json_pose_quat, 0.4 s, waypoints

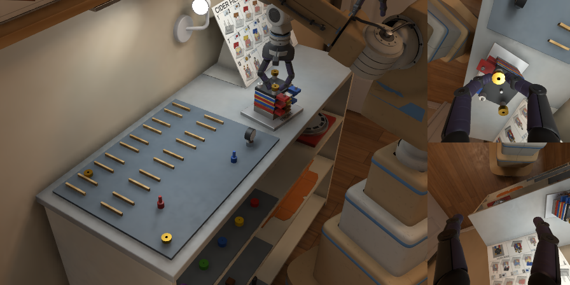R 387 -134 267, 0 0 -100, 0 100 0, 126, tips 0 -74 146, 0 74 147. L 386 230 133, 0 0 -100, 68 73 0, 18, tips 0 17 146, 0 -17 146. Base. Camera -532 1046 871, 66 -43 -62, -54 -84 0
{"right": {"position": [0.387, -0.134, 0.267], "rotation": [0.001, 0.000, -1.000, 0.001], "gripper": 0.126, "thumb": [0.000, -0.074, 0.146], "index": [0.000, 0.074, 0.147]}, "left": {"position": [0.386, 0.230, 0.133], "rotation": [0.001, -0.366, -0.931, 0.000], "gripper": 0.018, "thumb": [0.000, 0.017, 0.146], "index": [0.000, -0.017, 0.146]}, "base": [0.000, 0.000, 0.000]}

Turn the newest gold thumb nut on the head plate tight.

{"left": {"rotation": [-0.002, -0.718, -0.697, 0.001], "gripper": 0.003, "thumb": [0.000, 0.005, 0.141], "index": [0.000, 0.000, 0.140]}}
